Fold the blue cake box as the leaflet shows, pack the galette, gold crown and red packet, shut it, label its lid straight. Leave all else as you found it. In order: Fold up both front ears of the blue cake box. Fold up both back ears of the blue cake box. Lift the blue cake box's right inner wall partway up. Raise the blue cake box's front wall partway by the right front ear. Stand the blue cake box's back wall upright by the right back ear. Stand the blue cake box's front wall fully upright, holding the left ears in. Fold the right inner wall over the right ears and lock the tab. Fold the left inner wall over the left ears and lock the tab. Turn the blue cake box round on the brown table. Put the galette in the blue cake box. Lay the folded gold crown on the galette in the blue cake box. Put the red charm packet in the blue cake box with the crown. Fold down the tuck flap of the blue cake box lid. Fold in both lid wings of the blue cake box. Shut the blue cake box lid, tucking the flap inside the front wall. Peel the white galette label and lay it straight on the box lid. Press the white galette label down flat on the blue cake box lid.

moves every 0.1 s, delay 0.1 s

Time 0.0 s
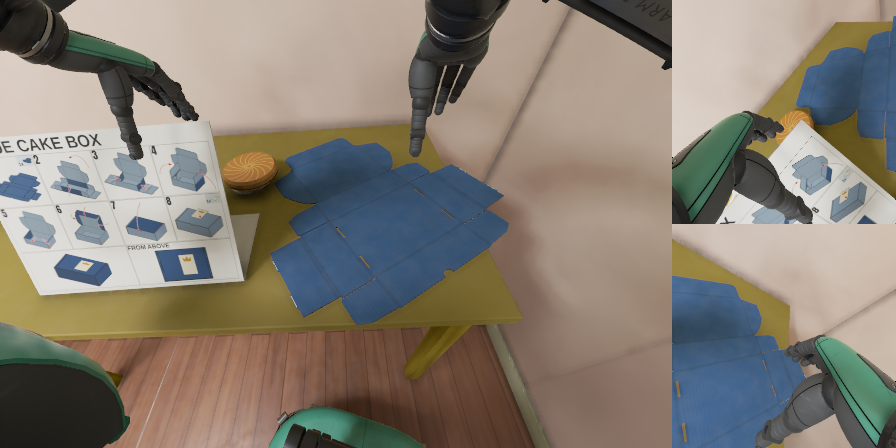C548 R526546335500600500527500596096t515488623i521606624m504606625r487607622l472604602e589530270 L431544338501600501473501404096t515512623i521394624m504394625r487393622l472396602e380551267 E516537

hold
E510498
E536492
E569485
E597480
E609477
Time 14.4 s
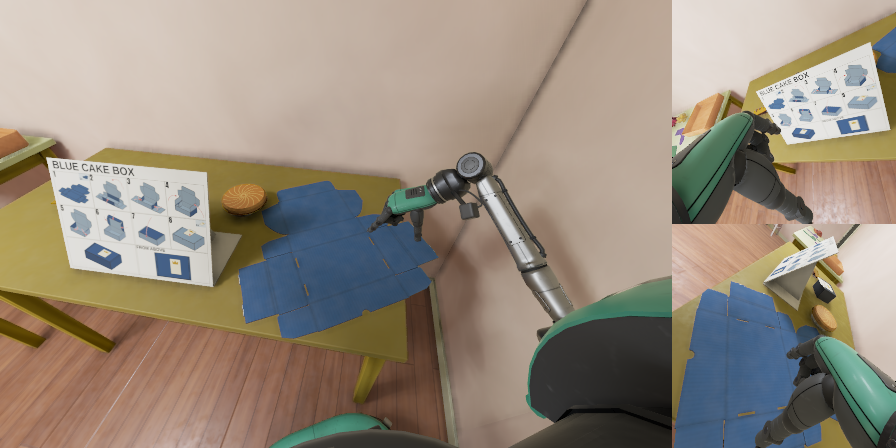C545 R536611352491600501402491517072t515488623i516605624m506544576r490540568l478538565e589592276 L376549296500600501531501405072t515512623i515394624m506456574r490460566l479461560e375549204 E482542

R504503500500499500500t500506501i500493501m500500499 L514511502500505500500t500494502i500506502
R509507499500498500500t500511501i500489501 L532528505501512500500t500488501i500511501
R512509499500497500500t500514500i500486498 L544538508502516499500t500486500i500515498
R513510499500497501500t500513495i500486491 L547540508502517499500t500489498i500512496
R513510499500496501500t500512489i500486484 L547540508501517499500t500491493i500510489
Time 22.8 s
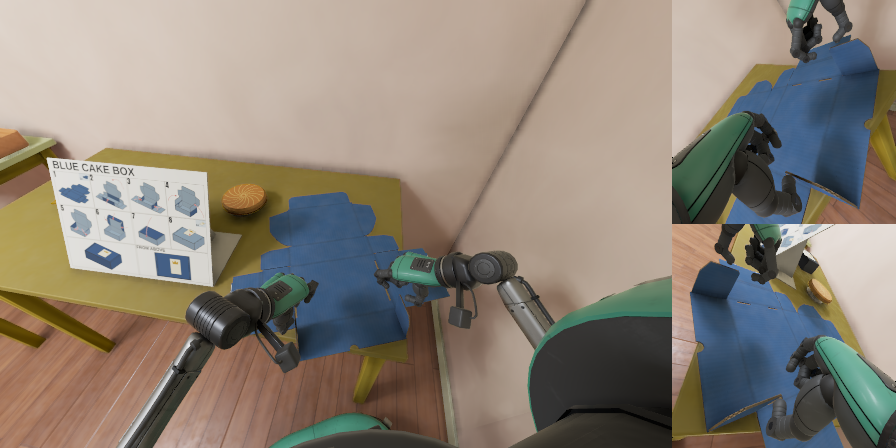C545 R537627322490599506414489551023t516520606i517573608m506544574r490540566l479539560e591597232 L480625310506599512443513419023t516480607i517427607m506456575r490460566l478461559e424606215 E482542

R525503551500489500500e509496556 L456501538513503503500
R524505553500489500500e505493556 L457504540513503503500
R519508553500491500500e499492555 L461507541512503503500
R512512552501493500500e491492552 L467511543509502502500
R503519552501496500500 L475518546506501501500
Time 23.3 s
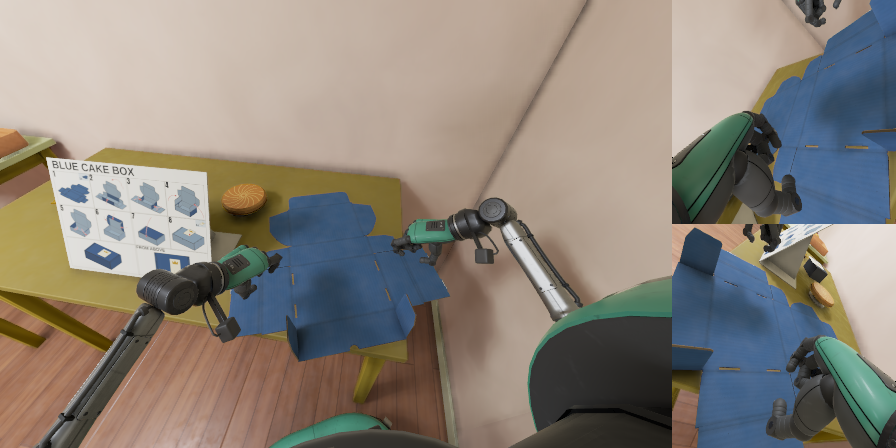C545 R549627347489599503406489532023t516520606i517573608m506544574r490540566l479539560e595594260 L458624329502595532436526427023t516480607i517427607m506456575r490460566l478461559e412600220 E482542

R496524552501498499500 L482523550
R491529552 L487527551
R489530552 L490528552501500501500
R490522538 L494521538
R494510517 L498510517
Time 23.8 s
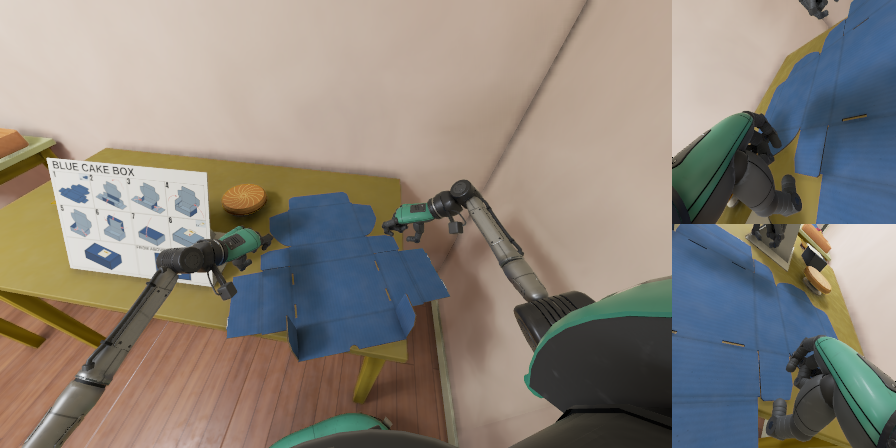C545 R548640374489599502405489527023t516520606i517573608m506544574r490540566l479539560e581589287 L448636355502593536435529430023t516480607i517427607m506456575r490460566l478461559e416596239 E482542

hold
hold
hold
R499501501500500500500
L500501501
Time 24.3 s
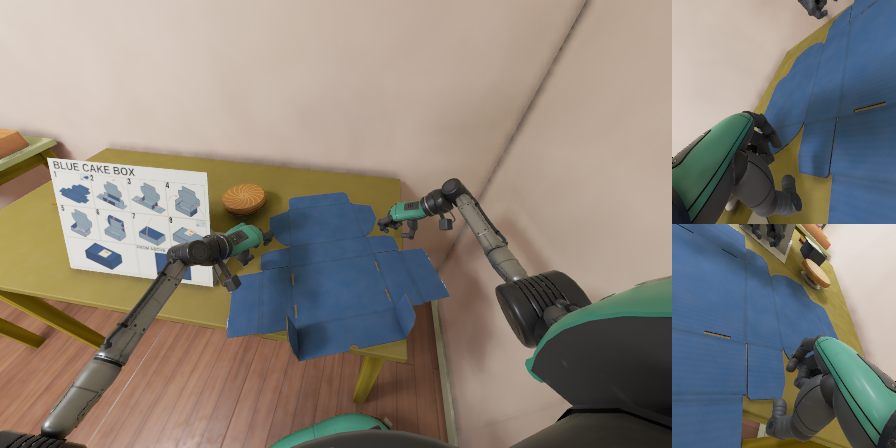C545 R546642379490599503405489528023t516520606i517573608m506544574r490540566l479539560e578587292 L448638360501593537435529430023t516480607i517427607m506456575r490460566l478461559e418595244 E482542

R500500500 L501501501
hold
hold
L500500500
hold
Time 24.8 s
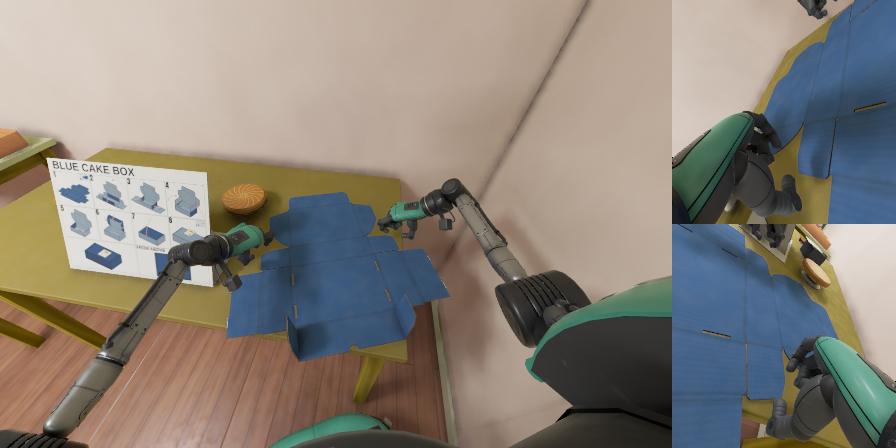C545 R546643379489599503405489528023t516520606i517573608m506544574r490540566l479539560e578587292 L448639360501593537435529430023t516480607i517427607m506456575r490460566l478461559e418595244 E482542

R500503500 L500503500
R499513500 L501513500
R499521500 L501522501
R499521500 L502522501
R497515500 L503515501
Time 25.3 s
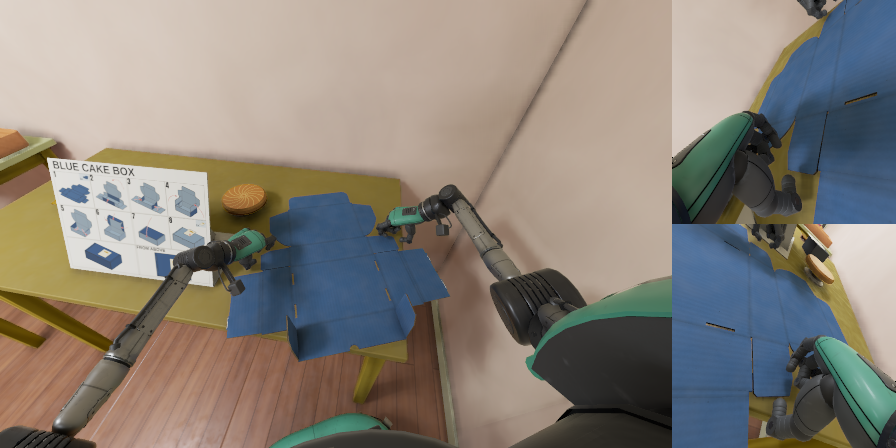C545 R546649379489599503404489528023t516520606i517573608m506544574r490540566l479539560e576587293 L448645360501593537435529430023t516480607i517427607m506456575r490460566l478461559e420596244 E482542

R493507498 L507507501
R491504497t500500501 L509502501
R493504498 L507502501
L504502501t503499500
Rt502501501 L503502501500500499500
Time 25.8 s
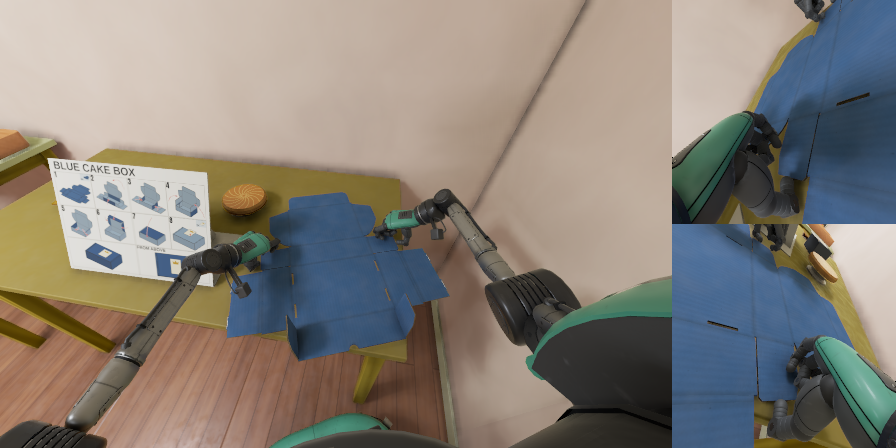C545 R544651379490599503404490528023t515520606i517573608m506544574r490540566l479539560e574588293 L450647361501593537435528430024t514481607i517427607m506456575r490460566l478461559e422596246 E482542

hold
Rt503501501 Lt505498499
R497503499 L504501501
R496497499500500503500 L505495501501501498500t505498499
R495490499501500506500 L506487501504501496500
R493482498502501509500t504503499 L508479501508502493500t506497499
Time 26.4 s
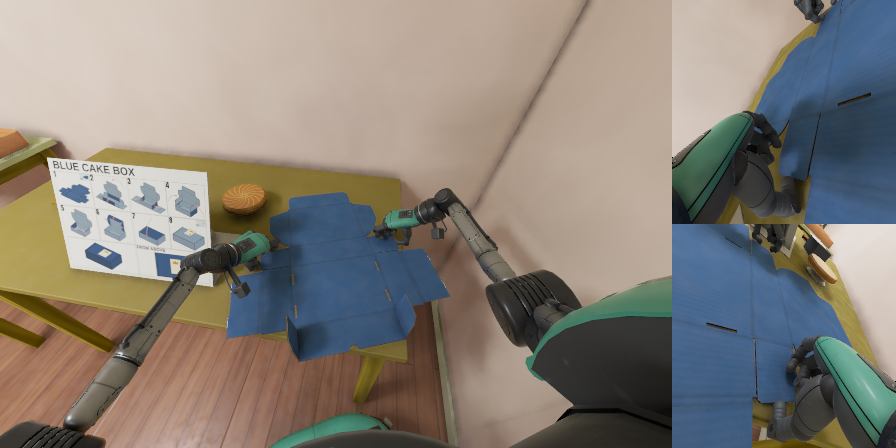C545 R544650378488599504405488527025t515518608i517573608m506544574r490540566l479539560e575588292 L451646360502593538435530431024t515481607i517427607m506456575r490460566l478461559e422596245 E482542

R491477497503501512500t504505498 L511475500510503491500
R487474496504500515500t505506497 L515473499512503489500
R483475495504500517500t505507497 L519474500513504488500t506495498
R478478494504500517500t506508497 L525478502512504489500
R473483494503500515500 L530482504510503491500t507497500
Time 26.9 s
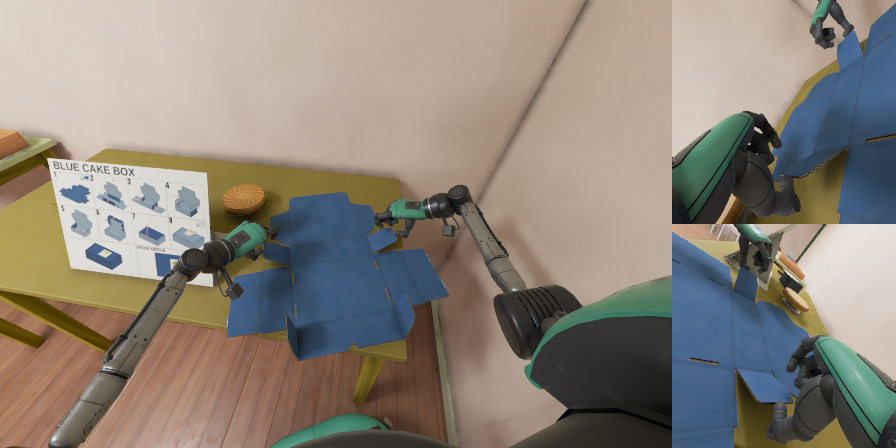C545 R539636378466593511410464526025t515518606i517573608m506544574r490540566l479539560e577591289 L455632362519582555437553443022t515479605i517427607m506456575r490460566l478461559e420598241 E482542

R467488493502500511500t506506499 L536487506506502494500
R463495493500502505500 L539495508501500498500e508499509
R462504493498508498500t503499502 L540506509493498503500t505504502e505494517
R464509495496514492500t501496502 L535510510487494506500t501503502e514493521
R469513497494518487500t499496502 L528515508481489506500t500503501e527496520
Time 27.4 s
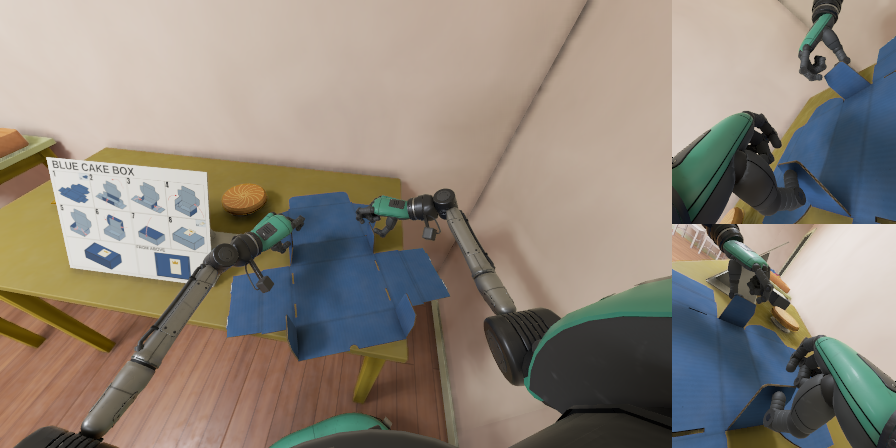C545 R523631374460591514415458532018t521525605i517573608m506544574r490540566l479539560e573597281 L474628365521581555439555443020t522477606i517427607m506456575r490460566l478461559e425598244 E482542

R475518498493520484500t497496501 L519518507478485505500t498503501e530495521
R483524499493518486500t497497501 L511523507477485504500t497502501e527492522
R489527501493514488500t497497501 L505527506479487503500t497501501e523487523
R494530501494510491500t498498501 L502531504480490501500t497501500e516482525
R499524501496506493500t498499501 L499524502484494501500e505480524
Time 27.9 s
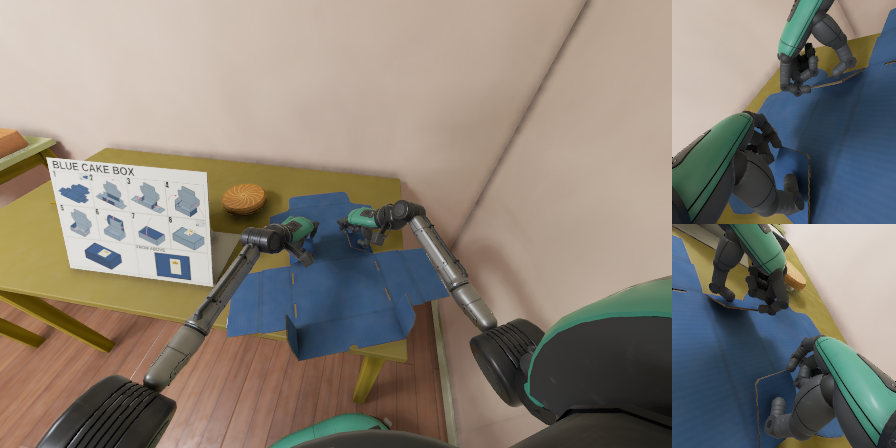C545 R513643374487599509422484560023t518520607i517573608m506544574r490540566l479539560e568600278 L481641367506597523453523415023t518480607i517427607m506456575r490460566l478461559e438594256 E482542

R504500500498501497500 L495496499499499503500t498500500e486493506
R507473501499496499500t499500500 L491467497512504504500e472507486
R512460501500493500500 L486454493516508504500e466509480
R517460501500492500500 L481455490514509504500
R523462504500492500500 L482460488508510504500
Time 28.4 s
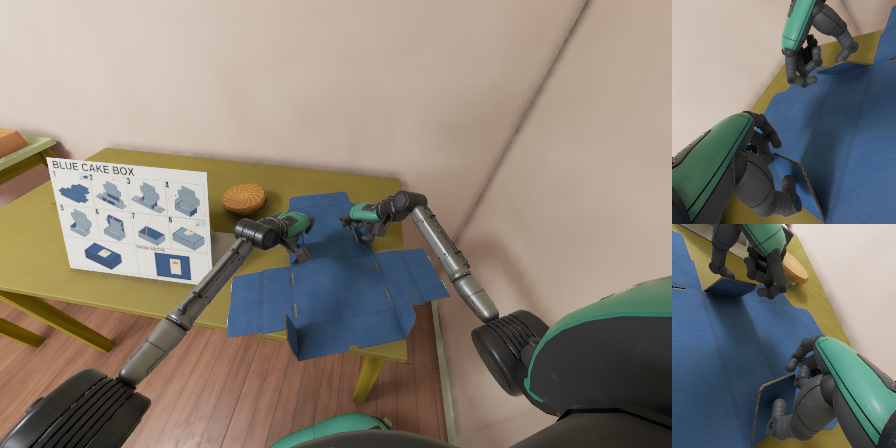C545 R517636375491599506419489558023t516520607i517573608m506544574r490540566l479539560e569599281 L476632366502596529448526418023t516480607i517427607m506456575r490460566l478461559e431592257 E482542

R529468502500490500500 L490470483501511503500
R534479491499486500500 L512484474493511503500
R537491478499483500500 L534496465486511502500
R539498470500481500500 L545502461483511502500
R540500468500479501500 L545504461483510502500
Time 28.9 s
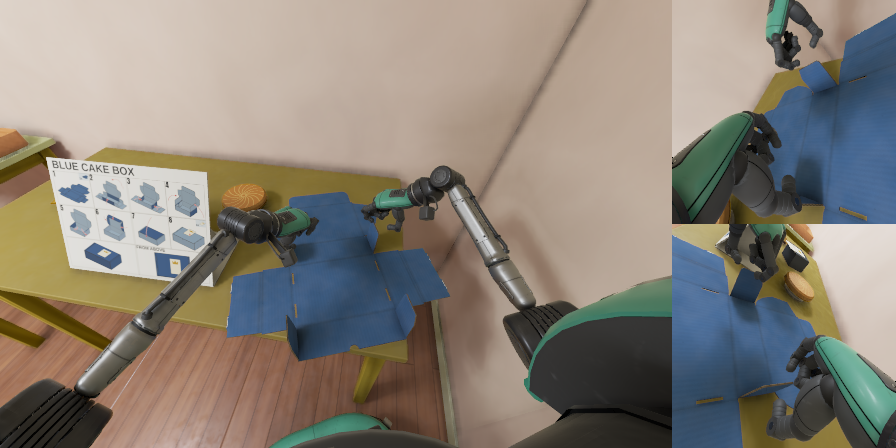C545 R534625369490599504408489538023t516520607i517573608m506544574r490540566l479539560e580593282 L482622353502598521433517428023t516480607i517427607m506456575r490460566l478461559e422591253 E482542

R539501468499479500500e521495487 L540508465485509502500
R539502468499480500500 L532516471487508502500
R538505470499481500500 L518530483492505501500
R537509474499483500500 L507541494
R535519484499488500500 L501546499
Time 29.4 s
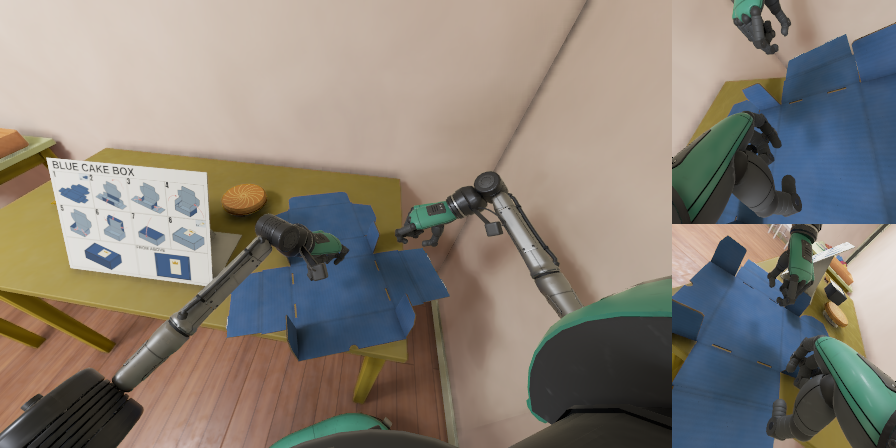C545 R554626353489599501401489503023t516520607i517573608m506544574r490540566l479539560e592591275 L497632338500600500423500436023t516480607i517427607m506456575r490460566l478461559e429591256 E482542

R533528493499493500500 L500543500
R532535501 L499532500
R529535504499499499500 L500519500
R517522503 L500513500
L500512499
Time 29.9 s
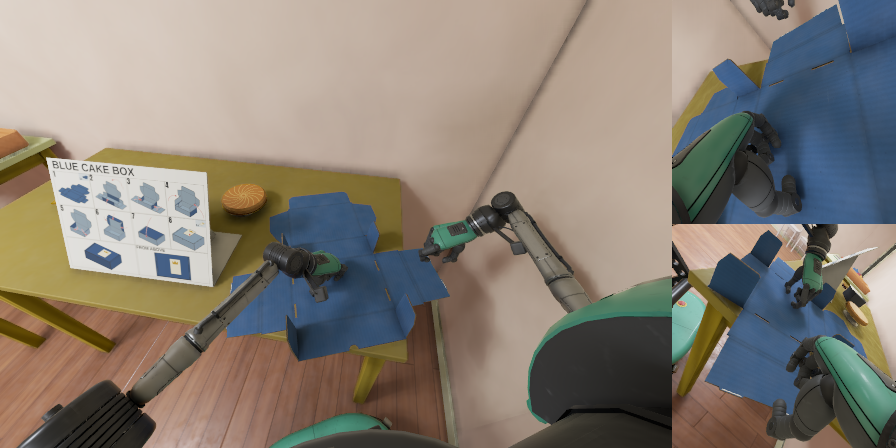C545 R570641351488599499401488494023t516520607i517573608m506544574r490540566l479539560e594589275 L498649338500600500423501436023t516480607i517428607m506456575r490460566l478461559e433594253 E482542

Lt501499500
R500501501 L499511499i500499502
Li500501501m500500499
Lt500497500i500504500m500500497r500500498l501499498
L499511498t500497500r500500497
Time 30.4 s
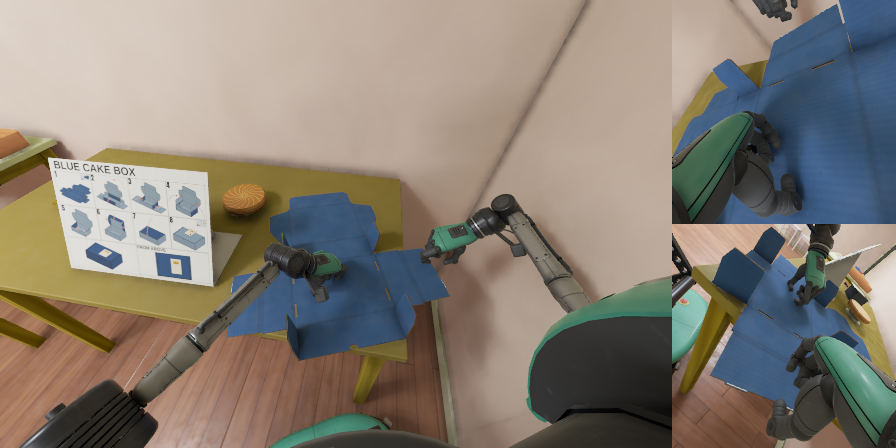C545 R571642352489599499401489494023t516520607i517573608m506544574r490540566l479539560e594588276 L498649339501600501424501436021t516479605i517428606m506456574r490460566l478461559e433595254 E482542

Li500502501m500500497r500500497l501499497
R499500502 Lt501499501i500500501m500500497r500500497
R500500503 Li500499502m500500497l500500498
Lt501501502r500499498
Li499498502r500499500
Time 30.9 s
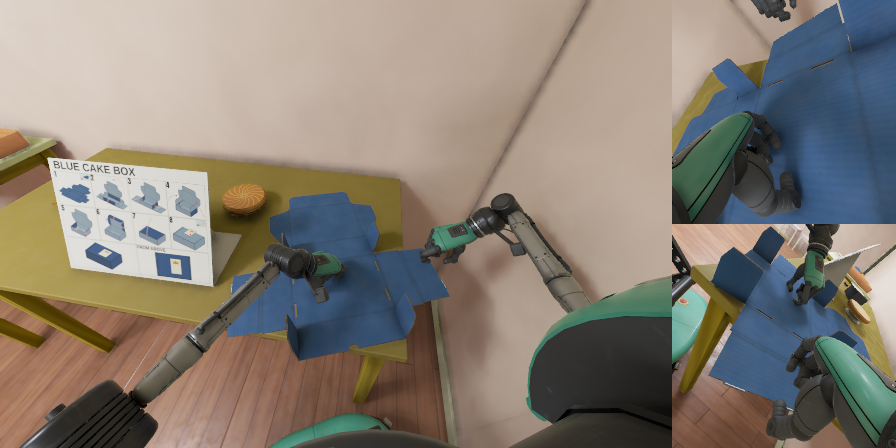C545 R571641352489599499401489494023t516520607i517573608m506544574r490540566l479539560e594588277 L498649339501600501424501436018t516477604i517430605m506456569r490460562l479460555e433595254 E482542

R500501501 Lm500500501r500499501l500500501
Li499497502m500500502r500500502l500500502
R500509501
R500523500 Lt500502502m500500502r500500502
R499527500500500501500 Ll501501501
R499522501500500503500 Lm500500502
R495512500500501503500
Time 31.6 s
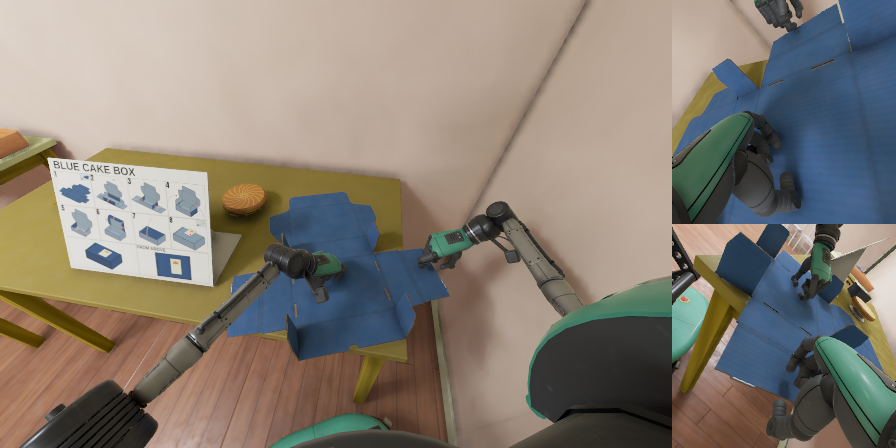C545 R571649352488599499401488494023t516520607i517573608m506544574r490540566l479539560e592589277 L498649339501600501424501436018t516477604i517430605m506456572r490459564l479460557e433595254 E482542

R488505498 Ll500500501
R488502498 Lr500500501
Ri499501501
Rt501501499
Rt501502499i499502501
